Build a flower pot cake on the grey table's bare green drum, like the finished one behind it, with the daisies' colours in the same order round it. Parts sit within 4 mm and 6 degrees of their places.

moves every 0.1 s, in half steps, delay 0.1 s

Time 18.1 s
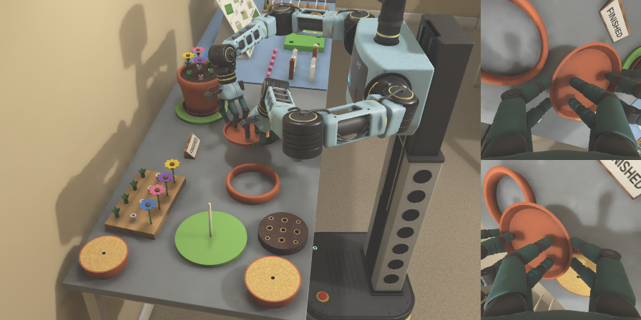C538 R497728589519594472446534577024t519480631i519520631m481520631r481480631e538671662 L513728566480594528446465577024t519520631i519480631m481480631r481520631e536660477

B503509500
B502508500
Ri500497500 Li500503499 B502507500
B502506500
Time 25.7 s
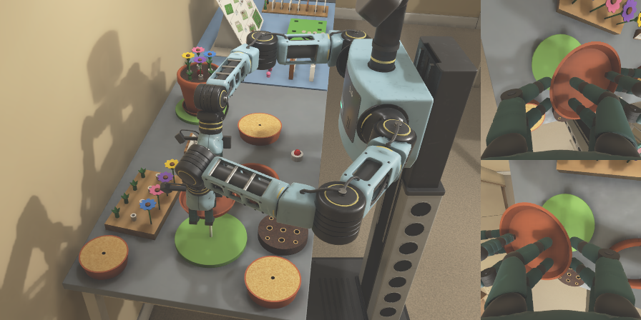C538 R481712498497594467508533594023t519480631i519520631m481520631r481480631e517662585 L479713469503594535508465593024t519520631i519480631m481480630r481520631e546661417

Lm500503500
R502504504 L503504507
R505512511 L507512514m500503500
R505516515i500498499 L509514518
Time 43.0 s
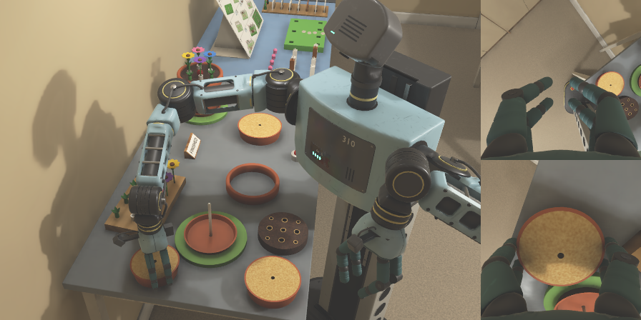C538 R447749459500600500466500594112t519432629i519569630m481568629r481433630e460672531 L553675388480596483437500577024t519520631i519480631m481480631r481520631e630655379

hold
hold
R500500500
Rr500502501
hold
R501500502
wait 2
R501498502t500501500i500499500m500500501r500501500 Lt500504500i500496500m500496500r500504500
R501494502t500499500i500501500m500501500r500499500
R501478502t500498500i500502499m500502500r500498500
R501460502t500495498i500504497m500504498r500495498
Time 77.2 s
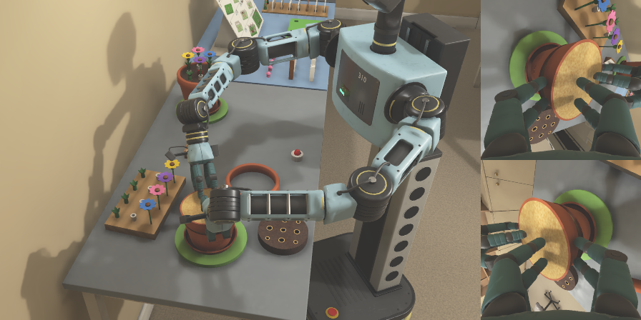C538 R477723498516579441480561576041t518470631i519527631m481528631r481470631e504674599 L484724473485579560480438576042t519530631i519472631m481473631r481530631e569677447

R496468524i500503501 L509468482i500498500m500496500
R499444525i500504501m500503500 L509444482i500497500m500495500
R510432548504500505500 L521434474496500500500i500498500
R520430579510500506500 L538438464490500498500
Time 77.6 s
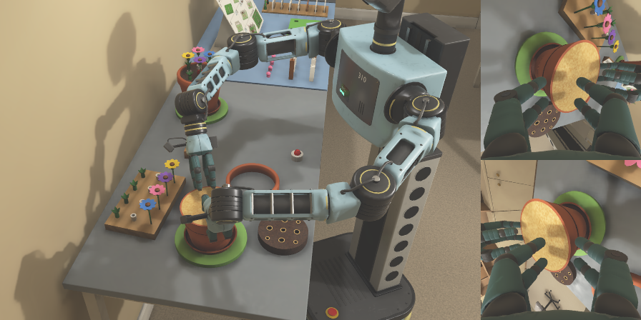C538 R476718503515579441480561576043t518470631i519529631m481529631r481470631e504672603 L485718469484579560480438576043t519530631i519471631m481472631r481530631e570675446

R530432608514500511500 L560462464482500495500
R534436621519500513500 L579488471479500493500
R537438627523498516500 L589514482474500492500
R537440627526498516500 L592530489474500492500e577488463
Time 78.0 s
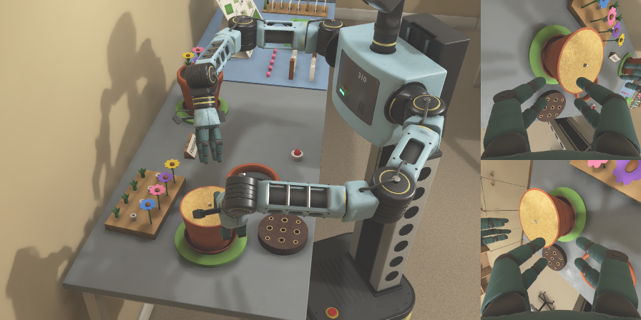C538 R481707520510584447476554581044t518470631i519530631m481530631r481470631e503664618 L495713463486584552478447582043t519530631i519470631m481470631r481530631e577672440

R537440627527498518500 L591542500471502492500e572490470
R535440628527500518500 L588548511471502490500
R535440628527500520500 L580552528469502491500
R535440628529500519500 L574552542469500491500
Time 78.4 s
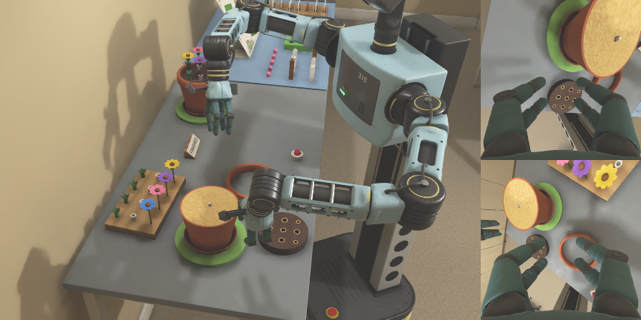C538 R487697540500591459471539587044t518470631i519530631m481530631r481470631e508656634 L509720462490592537477462589043t519530631i519470631m481470631r481530631e590670434

R537442627530498521500 L565550557469500491500
R537442627530498521500e546472569 L557550568469500491500
R537442627527498520500 L550548576471500490500
R535442628527500518500 L547546579471500492500
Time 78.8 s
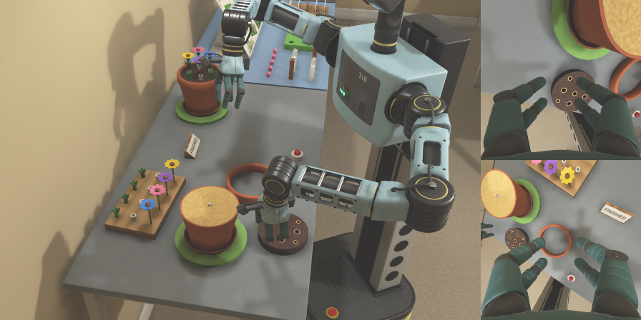C538 R492688561488596474467521592044t518470631i519530631m481530631r481470631e515652647 L520729471495598519475480595043t519530631i519470631m481470631r481530631e595671433

R535442628524500517500 L545546580474500492500
R536444625523500516500 L544544577478500495500
R533452615519500513500 L538542566484500494500
R530460599516500510500 L531536554489500496500
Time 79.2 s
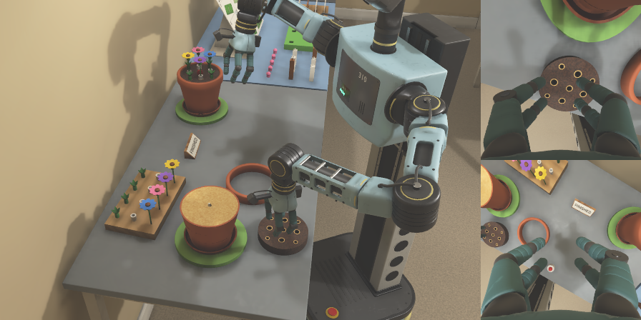C538 R498678582479597486466506594044t518470631i519530631m481530631r481470631e525651659 L527737483498600504474495597043t519530631i519470631m481470631r481530631e590673435

R521474566 L521524534
L511512519497502499500
hold
R502498504
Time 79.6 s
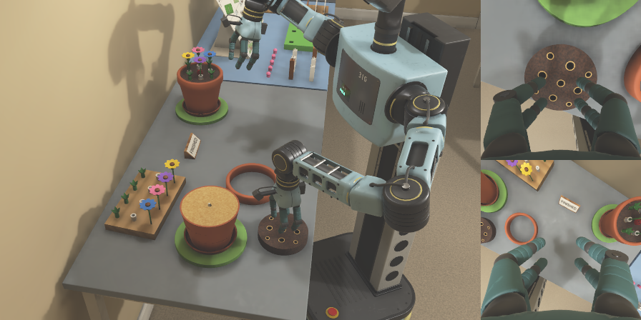C538 R501674593475596491466500594044t518470631i519530631m481530631r481470631e532653665 L530741489500600501475499597043t519530631i519470631m481470631r481530631e586675437

L502500499500500500500
hold
Lt500504501i500496501m500496501r500504501
Lt500520502i500480502m500479502r500521502
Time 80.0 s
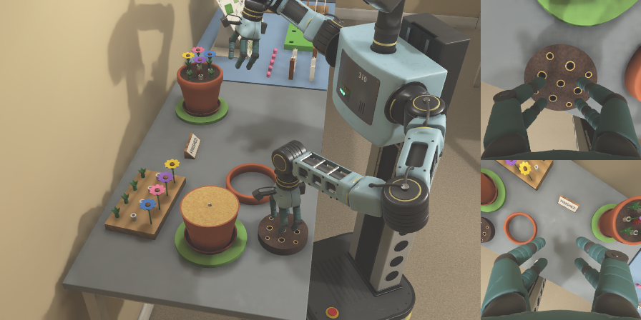C538 R501674593475597491466500594044t518470631i519530631m481530631r481470631e532653665 L530741489500600501475499597043t519530631i519470631m481470631r481530631e586675437

Lt500543496i500456495m500457496r500543496
Lt500551486i500445485m500444484r500556484
Lt500543481i500452479m500454480r500546481
Lt500526484i500471483m500471483r500529483
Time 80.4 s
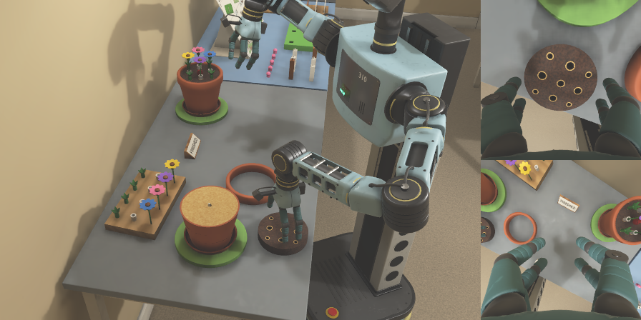C538 R501674593475597491466500594044t518470631i519530631m481530631r481470631e532653665 L530741489500600501475499597112t519576625i519426627m481426626r481574626e586675437

hold
Lr500506495
hold
L502508499t500494504i500505503m500506504r500494504
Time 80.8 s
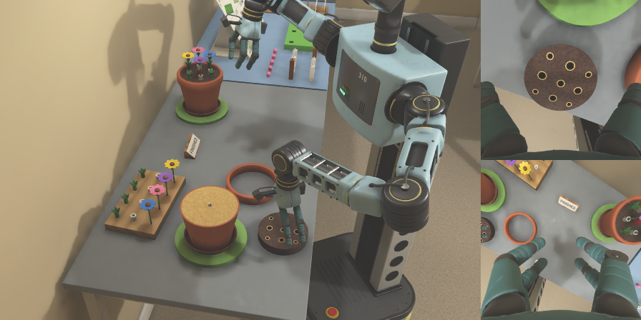C538 R501674593475597491466500594044t518470631i519530631m481530631r481470631e532653665 L530741489500600501475499597112t519594613i519406613m481407614r481593614e586675437

L502524499i500505504m500506504r500494504
L502538499497500499500m500506504r500494504
L500546500t500501500m500501501r500499501
L500542500t500497502i500507505m500506504r500494504
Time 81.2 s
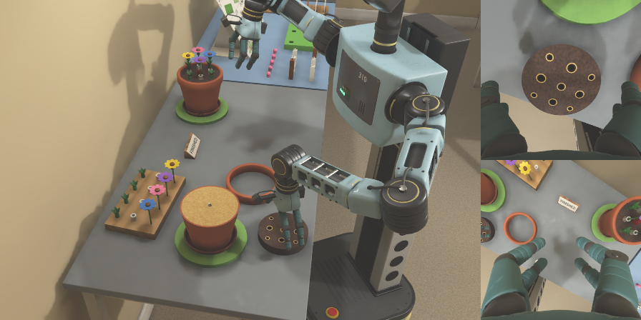C538 R501674593475597491466500594044t518470631i519530631m481530631r481470631e532653665 L530745489500600500475500597112t519588617i519410617m481413618r481587618e585676437

L502536499t500498501i500502501m500499500r500501500
L502524499m500499500r500500499
Lm500498498r500502498
hold
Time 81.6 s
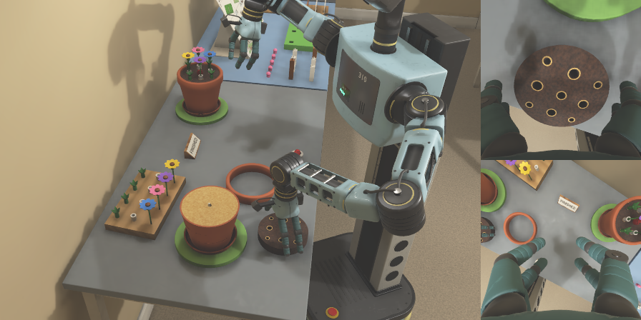C538 R501674593475597491466500594044t518470631i519530631m481530631r481470631e532653665 L530751489500600499475501597112t519587618i519413618m481413619r481586619e584679438

hold
L503500501
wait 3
Lt500488508i500513508m500512508r500488508
Lt500487508
Lm500511507
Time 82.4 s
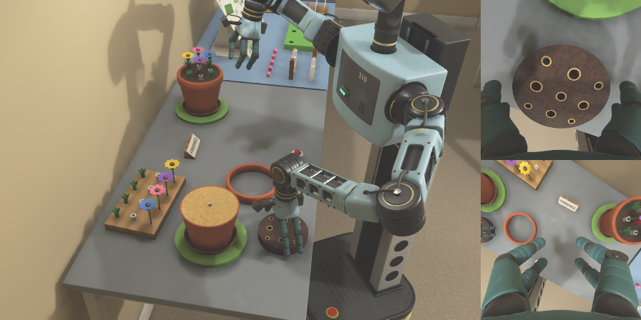C538 R501674593475597491466500594044t518470631i519530631m481530631r481470631e532653665 L530751489500600499475501597112t519585620i519414619m481415620r481585620e584679438

Lt500489506i500511506m500511506r500489506
Lt500499500i500512506m500514505r500498501
Li500501500m500503501r500497501
Lt500492503i500511504m500514505r500485506
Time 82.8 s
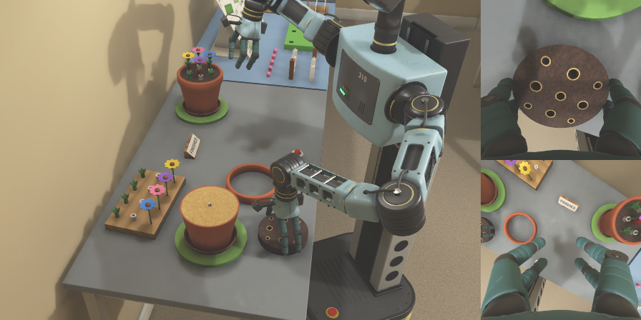C538 R501674593475597491466500594044t518470631i519530631m481530631r481470631e532653665 L530751489500600499475501597112t519575626i519427627m481427627r481576626e584679438

Lt500481507i500523507m500525508r500469510
Lt500475508i500534508m500537508r500459509
Li500534508
L502496499i500534508m500537508
L504484498m500538508r500464508
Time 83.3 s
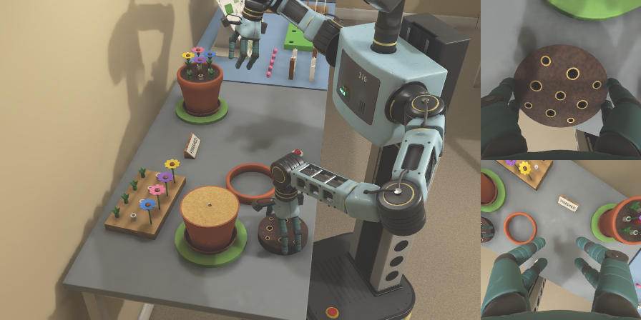C538 R501674593475597491466500594044t518470631i519530631m481530631r481470631e532653665 L530751489500600500475500597112t519571627i519428627m481428627r481571628e585679438

L502464499i500535508
L503440501
L501416502
L503390501
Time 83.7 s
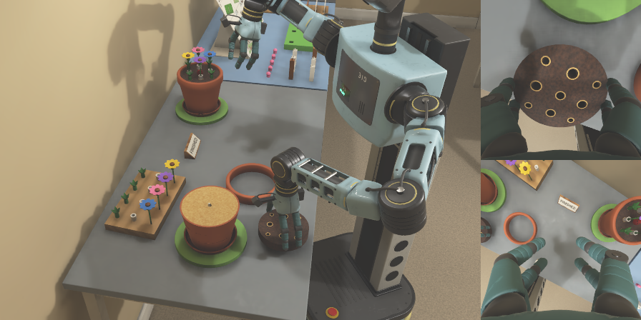C538 R501674593475597491466500594044t518470631i519530631m481530631r481470631e532653665 L530745489500600499475501597112t519571627i519428627m481428627r481571628e585677437

L500372500e499450494
L496362500e494442496
L477366498
L450376497
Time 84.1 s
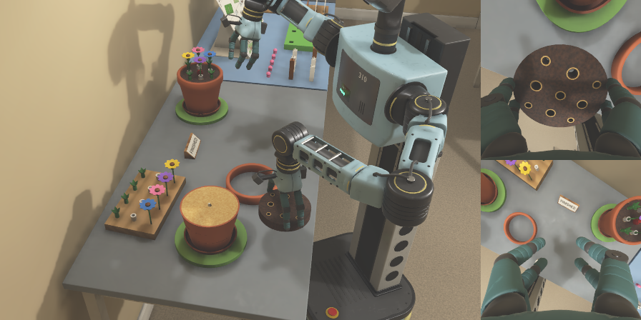C538 R501674593475597491466500594044t518470631i519530631m481530631r481470631e532653665 L530724489500600499475500597112t519571627i519428627m481428627r481571628e585670436

L418398495
L393428494500498500500
L374456492
L365474492
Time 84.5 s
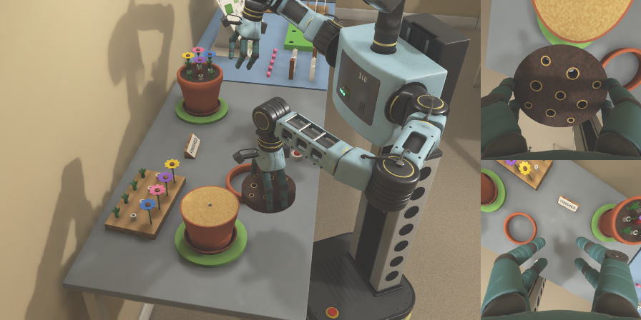C538 R501674593475597491466500594044t518470631i519530631m481530631r481470631e532653665 L516709488501600500474501597112t519571627i519428627m481428627r481571628e577663440

L362486491
L362496489
L373512490
L396530492
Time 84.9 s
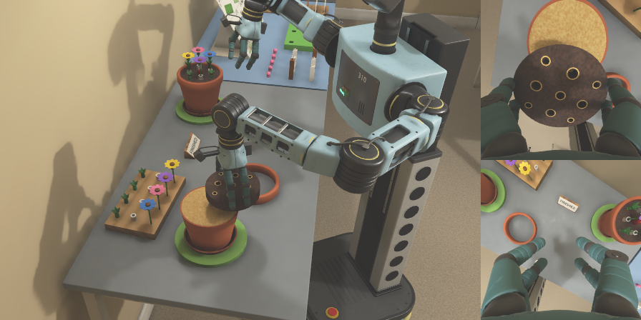C538 R501674593475597491466500594044t518470631i519530631m481530631r481470631e532653665 L493707487502600500474500597112t519571627i519428627m481428627r481571628e562662452

L429536495
L462526496
Lt499479506m500539508r500465508
L498502496
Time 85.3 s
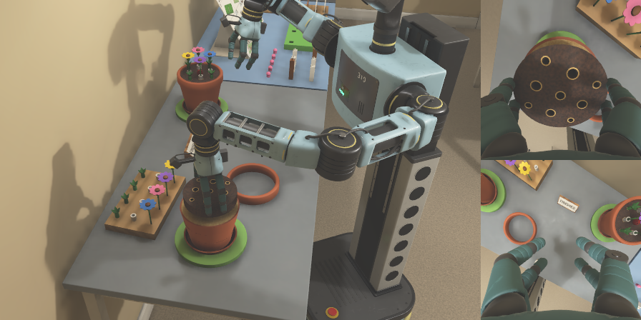C538 R500675593475597491466500594044t518470631i519530631m481530631r481470631e532653665 L481712486501600500474501597112t519571627i519428627m481428627r481571628e554663463

hold
hold
L502504499
L503508501
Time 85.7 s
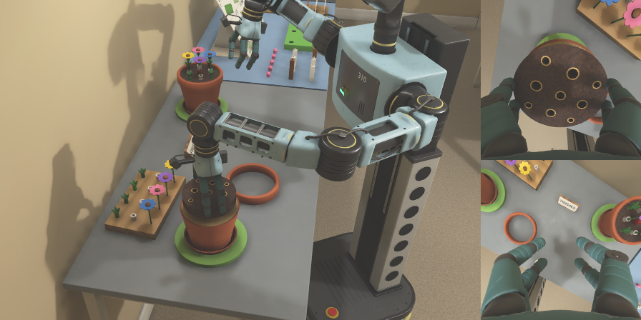C538 R501674593475597491466500594044t518470631i519530631m481530631r481470631e532653665 L480712486500600499474501597112t519571627i519428627m481428627r481571628e553663463

L503514501
L503518501
L502520499
L502518499
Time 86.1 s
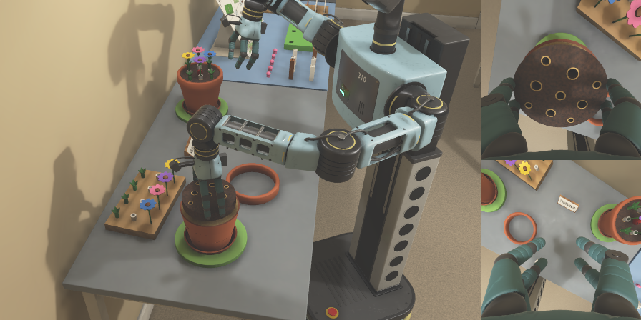C538 R501674593475597491466500594044t518470631i519530631m481530631r481470631e532653665 L480715486500600499474501597112t519571627i519428627m481428627r481571628e553664463

hold
hold
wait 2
Rt500501500i500497499m500498500r500503499 L504500500t500490504i500517506m500520507r500483506
Rt500503500i500494499m500495500r500506499 Lt500499500i500499500m500500501r500499500
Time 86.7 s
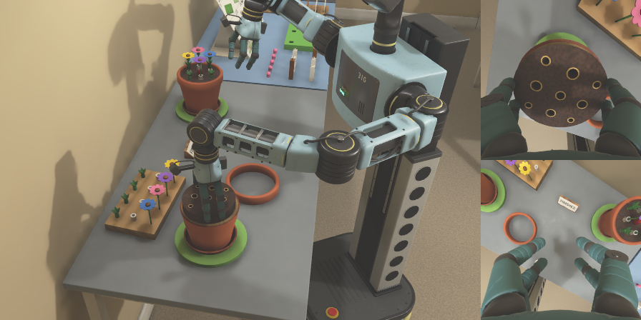C538 R501674593475597491466500594044t518470631i519530631m481530631r481470631e532653665 L480717486500600499474501597112t519571627i519428627m481428627r481571628e553665463

Rt500501500i500498500m500498500r500502500 Lt500502499i500498499m500498499r500502499
Rt500503500i500495500m500495500r500505500 Lt500504497i500496497m500496497r500504497
Rt500501500i500499500m500498500r500501500 Lt500510494i500491494m500491494r500511493
Rt500503499i500496499m500495499r500505499 Lt500512493i500490493m500490493r500511492
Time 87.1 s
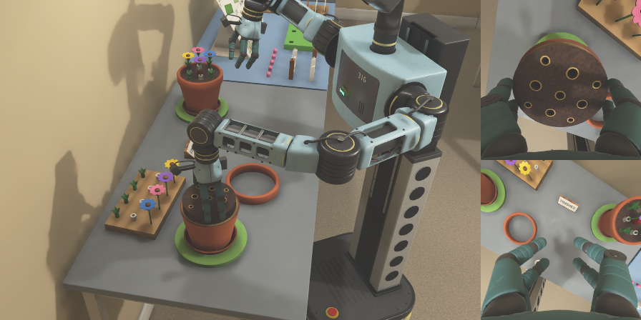C538 R501674593475597491466500594038t518472631i519526631m481527631r481474631e532653665 L480718486500600499474501597112t519574626i519425625m481424626r481574626e553665463

Rt500501500i500501500m500501500r500499500 Lt500508496i500493496m500493496r500508495
Lm500497498
hold
hold
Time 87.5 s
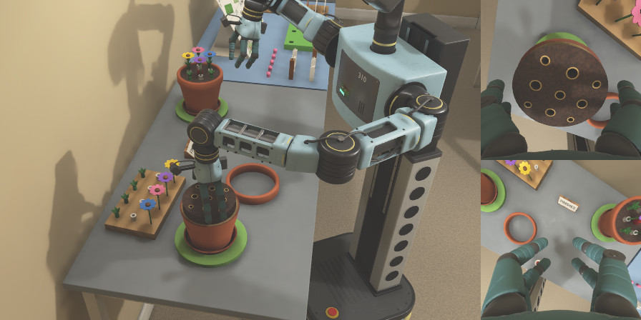C538 R501674593475597491466500594036t518474631i519525631m481526631r481475631e532653665 L480718486500600499474501597112t519584620i519416620m481416620r481584620e553665463

L504488498
L504470498
L504446498
L504428498
L503432501
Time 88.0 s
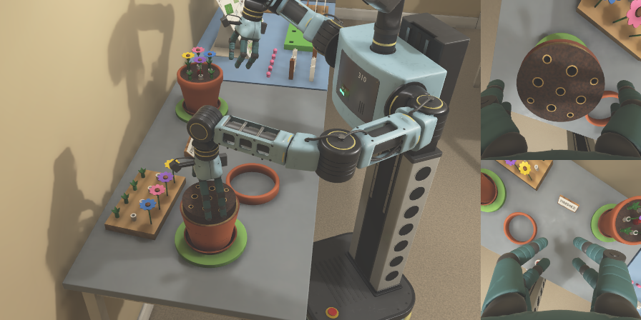C538 R501674593475597491466500594036t518474631i519526631m481526631r481474631e532653665 L480714486500600499474501597112t519584620i519416620m481416620r481585620e553664463

L503454501
hold
hold
L504498498
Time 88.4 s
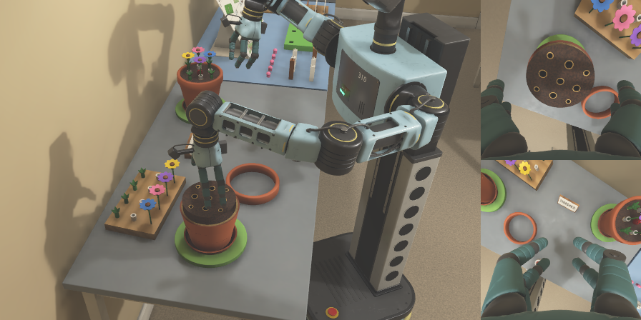C538 R501674593475597491466500594036t518474631i519526631m481526631r481474631e532653665 L480705486500600499474501597112t519584620i519416620m481416620r481585620e553660464

hold
R505502496 L506500499t500495503i500505503m500505503r500494504
R504514489499500498500 L522502500503500501500t500489507i500511507m500511507r500488508
R506528480496500495500 L541504502505500502500i500511507m500511507
R506546471492500493500 L561508502511498504500t500487508i500512507m500512507r500489507
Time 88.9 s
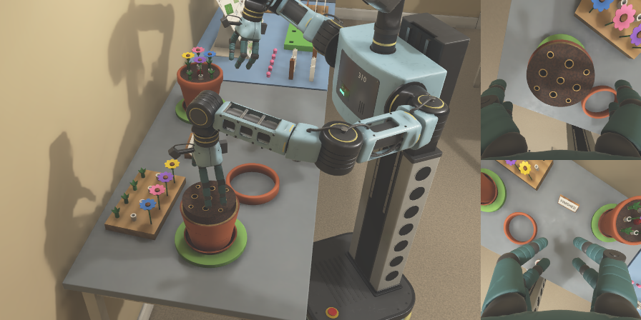C538 R501675593476597491466500594036t518474631i519526631m481526631r481474631e531653665 L481705486500600500474500597112t519580623i519419622m481420623r481580623e554660463

R507556463489498492500 L575514504513498505500t500487506i500513506m500513506r500486506
R506566462488498488500 L582518505517498503500t500487503i500512504m500513504r500487504
R506570462487498486500 L587520505520498504500t500488501i500511502m500511502r500488502
R506572462484498485500 L588522507521498503500t500488500i500513501m500513501r500487501
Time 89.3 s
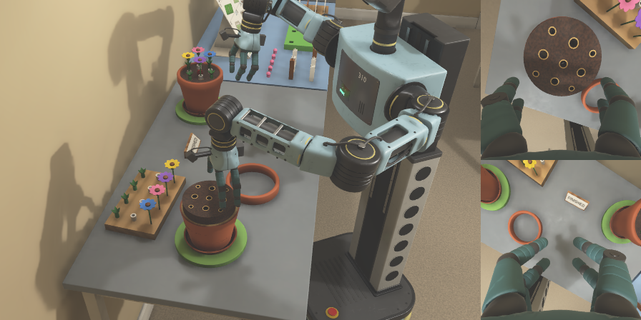C538 R501684587481597486465506594036t518474631i519526631m481526631r481474631e531655665 L491707487497600506473494596112t519564631i519434630m481434630r481565630e562663452

R506572462483498484500e498512501 L588524511522496505500t500488500i500513500m500513500r500488500
R506572462481496485500 L585524519522496505500t500488500i500513500m500513500r500488500
R506572462481496483500 L579526531525496506500t500488500i500512500m500512500r500489500
R505572464481496483500 L566528546525498506500t500488500i500513500m500513500r500488500e557520470
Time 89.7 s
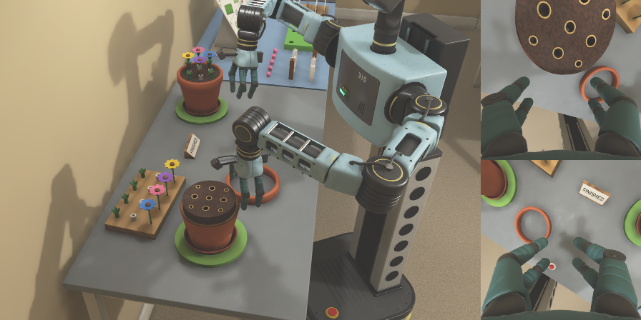C538 R502696581490597477465518592036t518474631i519526631m481526631r481474631e530658665 L505711489494598517472482594084t519549631i519448631m481449631r481551631e575667442

R504572462481498483500 L553530559525498506500t500488500i500513500m500512500r500488500
R504574462481498483500 L540530569525498506500t500488500i500512500m500512500r500488500
R504574462481498483500 L533534573526496508500t500488500i500512500m500512500r500488500
R504574462481498483500 L526538572524496508500t500495500i500511500m500512500r500488500
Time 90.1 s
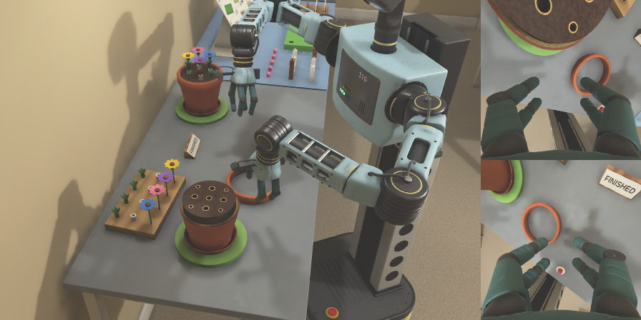C538 R502708574500594467466531589036t518474631i519526631m481526631r481474631e529660664 L514716497490595530471468590055t519534631i519462631m481462631r481538631e583671437

R505574464481498485500 L522544569524496508500t500496500i500505500m500505500r500495500
R504574462481498485500 L515550568521498507500t500498500i500505500m500505500r500495500
R504574462482498486500 L511554564520498506500t500494499i500507499m500507499r500493499
R505572464485498487500 L504558558519498507500t500499500i500503500m500502500r500497500
